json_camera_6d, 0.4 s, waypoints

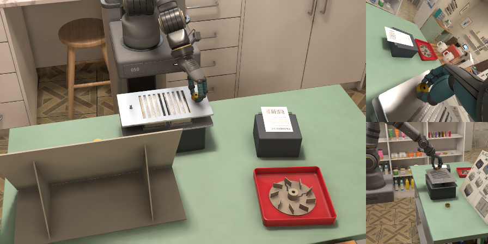R 37 -77 1391, -1 77 64, 53 54 -65, 20, tips 13 23 104, 20 55 105, 4 55 105. Base. Camera 1748, 0 -77 -64
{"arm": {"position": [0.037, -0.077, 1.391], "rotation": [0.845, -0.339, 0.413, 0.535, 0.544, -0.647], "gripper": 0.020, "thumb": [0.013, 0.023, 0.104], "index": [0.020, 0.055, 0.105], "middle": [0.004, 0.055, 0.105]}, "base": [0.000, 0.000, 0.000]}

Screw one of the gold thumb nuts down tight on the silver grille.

{"arm": {"position": [0.037, -0.077, 1.392], "rotation": [0.997, -0.051, 0.052, 0.073, 0.637, -0.767], "gripper": 0.005, "thumb": [0.016, 0.053, 0.091], "index": [0.017, 0.038, 0.099], "middle": [0.004, 0.042, 0.100]}, "base": [0.000, 0.000, 0.000]}
